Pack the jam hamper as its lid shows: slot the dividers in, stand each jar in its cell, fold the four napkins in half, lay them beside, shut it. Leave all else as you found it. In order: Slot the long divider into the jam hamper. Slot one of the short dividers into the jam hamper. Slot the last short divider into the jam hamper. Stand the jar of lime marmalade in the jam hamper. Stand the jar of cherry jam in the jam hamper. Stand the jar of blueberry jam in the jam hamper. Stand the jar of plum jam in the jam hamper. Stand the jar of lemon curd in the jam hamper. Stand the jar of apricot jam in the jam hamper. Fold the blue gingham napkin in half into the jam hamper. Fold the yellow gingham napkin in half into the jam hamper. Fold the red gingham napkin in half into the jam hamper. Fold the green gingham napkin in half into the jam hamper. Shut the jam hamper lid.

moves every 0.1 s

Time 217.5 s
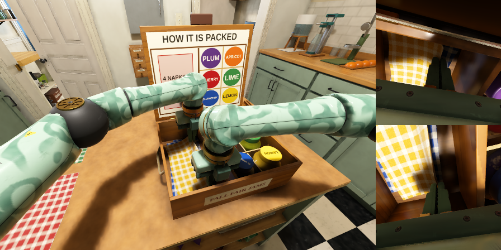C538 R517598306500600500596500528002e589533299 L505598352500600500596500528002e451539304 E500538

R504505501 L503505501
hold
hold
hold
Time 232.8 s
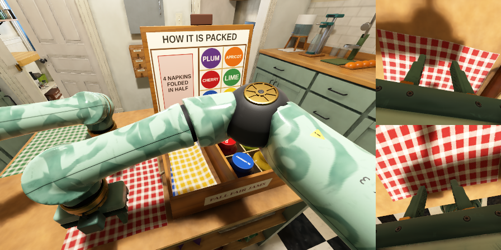C538 R455601282500600500596500528045e524528294 L442601327500600500596500527047e385538282 E500538

R501512498 L502511500
R502512498 L501512500
R501512499 L501512500
R501511499 L501511500
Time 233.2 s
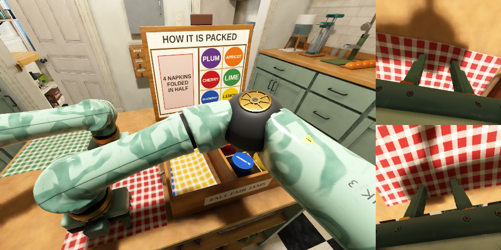C538 R455606282500600500596500528045e524531295 L443606328500600500596500527047e386540283 E500538

R501509499 L501509500
R500506499e500508501 L500506500
R500503500 L500503499
L500502499500500501497
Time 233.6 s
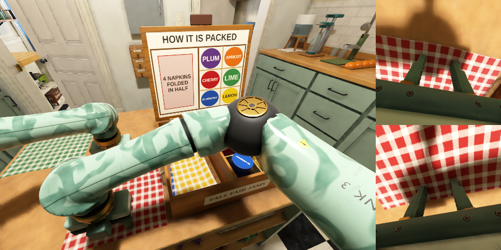C538 R455608282500600500596500528045e524533295 L443608328500600500596500527047e386542283 E500538

hold
hold
hold
hold
R500502500500500500494 L499502499500500500496
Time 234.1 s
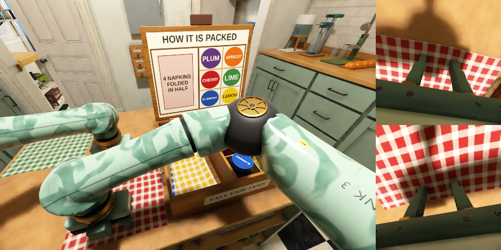C538 R455608282500600500596500528045e524533295 L443608328500600501596500527041e386542283 E500538

hold
hold
hold
R500502500500500500495 L499502499499500501495
hold
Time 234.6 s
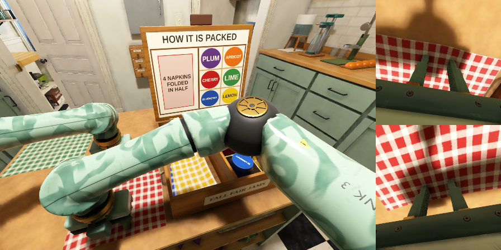C538 R455608282500600500596500528036e524533295 L443608328500600500596500527036e386542283 E500538

L499502499500500500500
hold
R500502500501500500494 L499502499500500501495
hold
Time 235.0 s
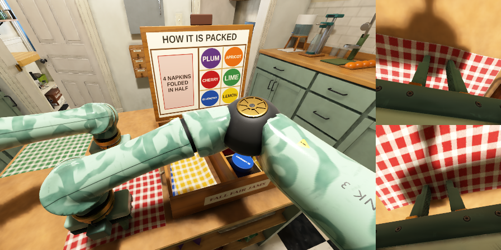C538 R455608282500600500596500528031e524533295 L443608328500600501596500528031e386542283 E500538

hold
hold
R500502500500500500495 L499502499499500500495
hold
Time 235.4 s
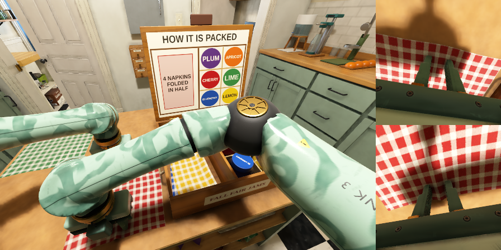C538 R455608282500600501596500528026e524533295 L443608328500600500596500528026e386542283 E500538

hold
hold
R500502500500500500495 L499502500500500501495
hold
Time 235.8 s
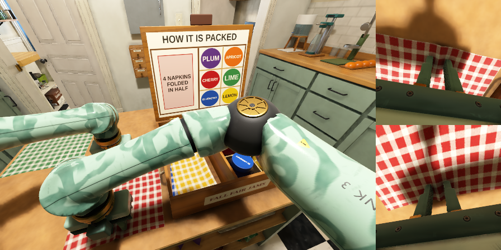C538 R455608282500600500596500528022e524533295 L443608328500600500596500527022e386542284 E500538

hold
L499502499500500500500
R500502500500500500495 L499502499500500500496
hold
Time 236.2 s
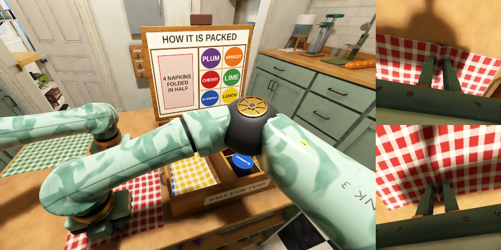C538 R455608282500600500596500528018e524533295 L443608328500600501596500527018e386542283 E500538

hold
hold
R500502500500500500494 L499502500500500501494
hold
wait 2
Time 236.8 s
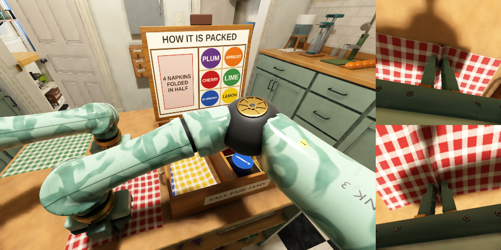C538 R455608282500600500596500528013e524533295 L443608328500600501596500527013e386542284 E500538

R500502500500500500497 L499502499500500500497
R500502500500500500497 L499502499500500500505
L499502499499500500490
hold
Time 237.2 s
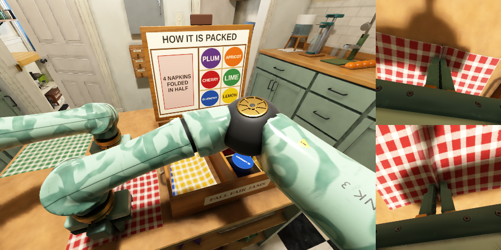C538 R455608282500600500596500528010e524533295 L443608328500600501596500527002e386542283 E500538

R500502500500500500497 L499502500500500501505
hold
L499502499500500500500
hold
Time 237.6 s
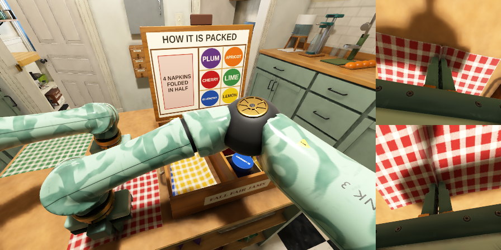C538 R455608282500600500596500528004e524533295 L443608328500600501596500527004e386542283 E500538

R500502500500500500495 L499502500500500500495
hold
hold
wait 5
R500495500 L499496499
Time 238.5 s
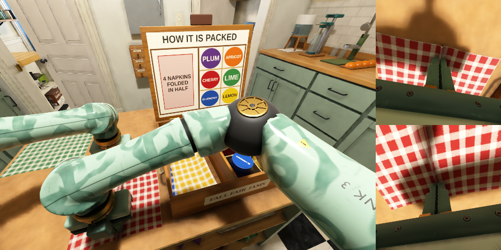C538 R455608282500600500596500528002e524533295 L443607328500600500596500527002e386542283 E500538

R500488500 L500489499
R500479500 L501480500
R502474500 L502474501
R503472501 L503472501
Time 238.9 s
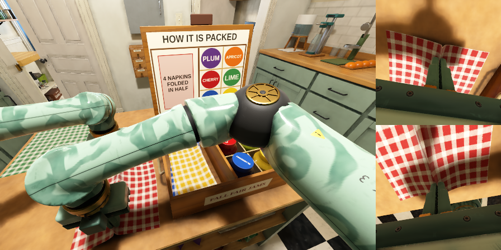C538 R456599282500600500596500528002e525528295 L443599328500600501596500527002e386538283 E500538

R503473502 L504472502
R503473503 L504472503
R503472504 L504472503
R503472504 L504472503
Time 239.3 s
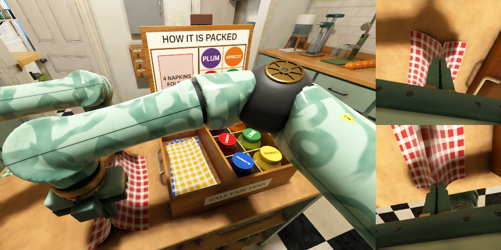C538 R457587284500600500596500528002e528521294 L445587329500600501596500527002e387531284 E500538

R503473503 L504473504
R504473504 L504473504
R504472504 L504473503
R505473504 L505472503
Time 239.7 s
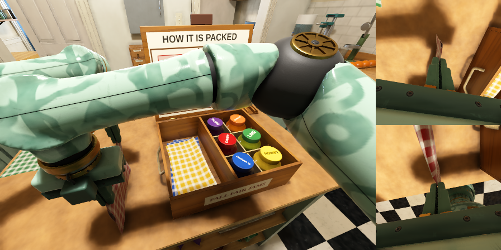C538 R458576285500600500596500528002e530514293 L447576331500600501596500527002e390525284 E500538

R505473504 L505473504
R506473505 L507473505
R508474505 L509474505
R510475505 L510475506
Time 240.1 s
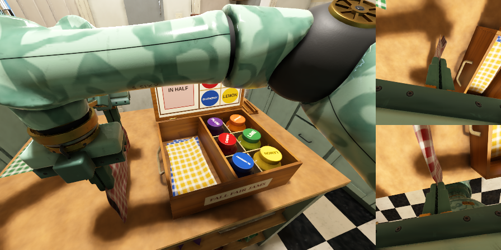C538 R461565288500600500596500528002e533508292 L450565333500600500596500527002e394518286 E500538

R511476506 L511475507
R512476507 L512476507
R513476508e511491499 L513477507
R515478508 L515478508
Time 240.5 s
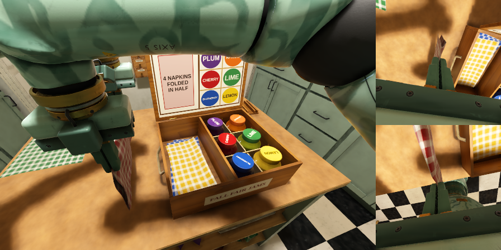C538 R466556291500600500596500528002e539503291 L454556336500600500596500527002e401512288 E500538

R517481508 L517480508
R521485508 L521485508
R524490508 L524490508
R526495508 L526495508
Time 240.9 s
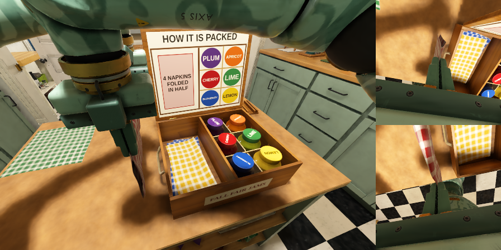C538 R476549295500600500596500528002e547499291 L464549340499600500596501527002e410507291 E500538

R527498507 L526498508
R527499507 L526499507
R526500507 L527500507
R525504507 L526504507
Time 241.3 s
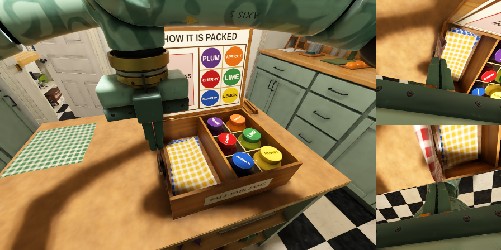C538 R487549298500600500596500528002e558499293 L475549343500600500596500527002e421506294 E500538

R523510506 L523510506
R517517504e518515508 L516517505
R510523502 L509523502
R503526501 L503526501
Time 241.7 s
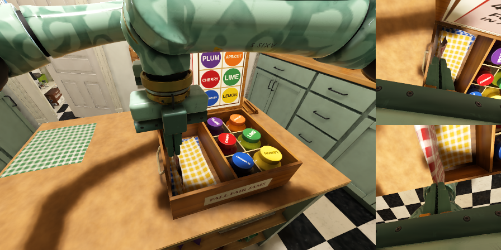C538 R493557300500600500596500528002e565505296 L481557345499600500596500527002e427510297 E500538

R500526500 L501526500
R500525499 L500525499
R500523500 L499523499
R500518500 L499518500
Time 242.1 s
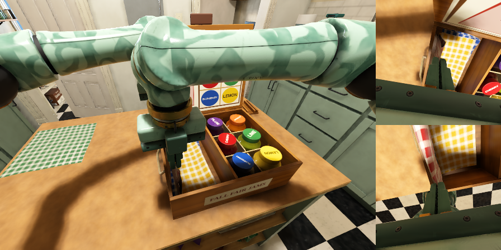C538 R493567300500600500596500528002e566511298 L481567345500600500596500527002e425516299 E500538

R500513499 L500513499
R500507499 L500506499
hold
hold
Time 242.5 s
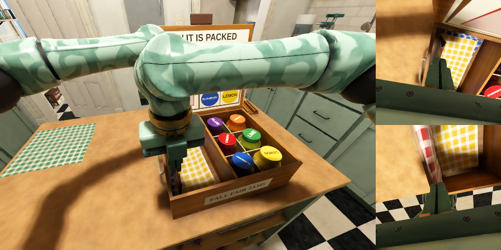C538 R493570300500600500596500528002e566513299 L481570345500600500596500527002e424518299 E500538

hold
hold
hold
hold
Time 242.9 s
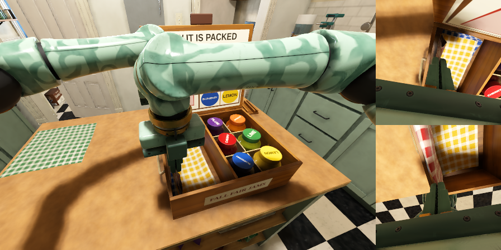C538 R493570300500600500596500528002e566513299 L481570345500600500596500527002e424518299 E500538

hold
hold
hold
hold
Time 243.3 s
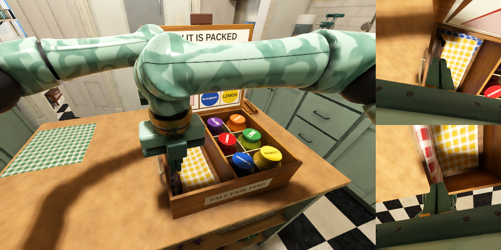C538 R493570300500600500596500528002e566513299 L481570345500600500596500527002e424518299 E500538

R500502499 L500503499
R500506499 L500506499
R500510500 L500509499
R500511500 L500511500
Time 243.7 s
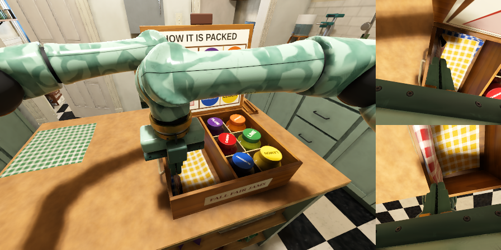C538 R493573300500600500596500528002e566515300 L481573345500600500596500527002e424519300 E500538

R501512499 L501512500
R501512499 L502512500
R502510500 L502509500
R502506500 L502506500
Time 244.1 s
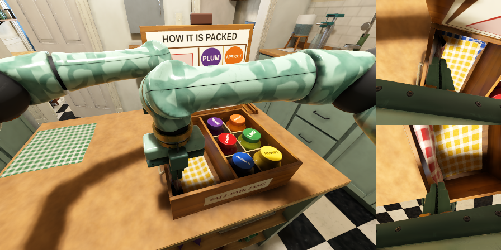C538 R493578300500600500596500528002e566518301 L482578345500600500596500527002e424522301 E500538

R501502500 L501503499
hold
hold
R500500499
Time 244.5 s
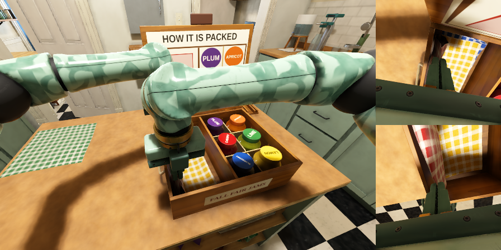C538 R494578300500600500596500528002e566518301 L482578345500600500596500527002e424523301 E500538

hold
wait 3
R503500501 L503500500
R506500501 L506500501
R510501502e509504500 L510501502
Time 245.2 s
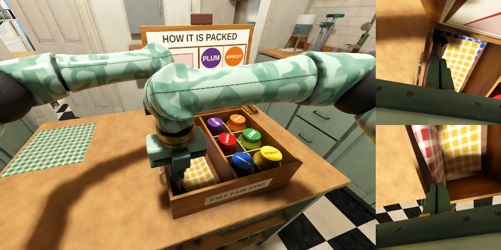C538 R495578300500600500596500528002e567519301 L483578346500600500596500527002e425523301 E500538

R512502503e512505500 L512502503
R512503503e511505500 L512503503
R512505503e512506500 L512504503
R512505503 L512504503
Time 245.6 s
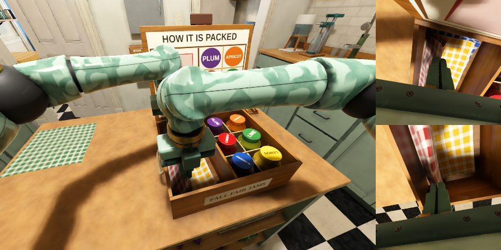C538 R500580302500600500596500528002e572521301 L488580347500600500596500527002e430524302 E500538

R512505503 L512505503
R512506502 L511506503
R511506502 L511506503
R510506503 L511506502
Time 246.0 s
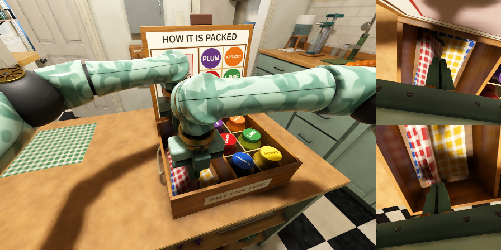C538 R505583303500600500596500528002e577523301 L493583349500600500596500527002e436526303 E500538

R510507503 L510507502
R510508502 L510508502
R510509502 L510508503
R510509502 L510508503
